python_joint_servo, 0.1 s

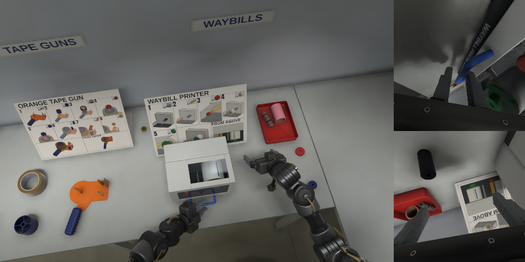R joints 13 7 -5 106 -12 -73 30, 614 -259 118, 71 0 -71, 13 98 13, 110. L joints 56 31 -100 88 -7 -2 6, 532 31 39, 30 -78 -56, 74 -18 65, 25. Torso joints 876. Camera 300 134 1293, 40 -16 -90, -40 -92 -2
right.servo_j([0.219, 0.130, -0.081, 1.852, -0.214, -1.266, 0.532])
right.gripper.move(0.110)
left.servo_j([0.974, 0.543, -1.749, 1.538, -0.120, -0.043, 0.112])
left.gripper.move(0.025)
torso.move(0.876)

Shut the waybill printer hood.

right.servo_j([0.219, 0.131, -0.084, 1.853, -0.212, -1.267, 0.532])
left.servo_j([0.986, 0.596, -1.746, 1.606, -0.134, -0.055, 0.119])
